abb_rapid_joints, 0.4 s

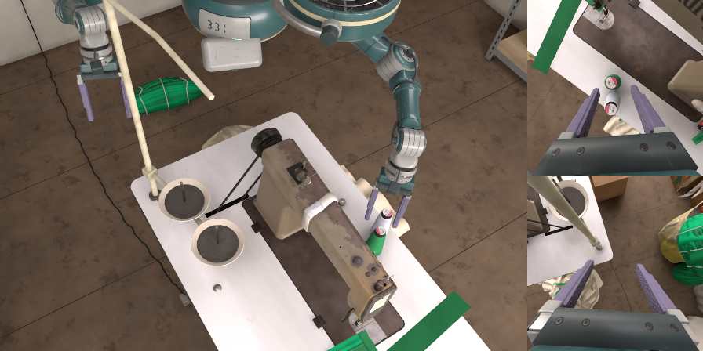R joints 31 64 -20 131 -109 95 25, 327 -237 270, 35 14 -93, 38 -92 0, 80. L joints 12 63 -10 75 -111 67 -14, 358 464 133, 33 -2 -94, -6 -100 0, 58. Torso joints 617. Camera 1067 298 1268, -55 -11 -83, -24 97 4
T_ROB_R: MoveAbsJ [31.2,64.2,-19.9,131.1,-108.6,94.7,25.4], vmax, fine, tool0;
T_ROB_R: g_MoveTo 80.0;
T_ROB_L: MoveAbsJ [12.3,63.3,-10.1,74.7,-111.3,67.4,-13.9], vmax, fine, tool0;
T_ROB_L: g_MoveTo 58.0;
Set_torso [616.7];

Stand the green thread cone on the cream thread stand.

T_ROB_R: MoveAbsJ [31.1,64.2,-19.9,131.1,-108.6,94.7,25.4], vmax, fine, tool0;
T_ROB_L: MoveAbsJ [18.9,57.0,-14.3,63.3,-114.3,63.6,-20.7], vmax, fine, tool0;
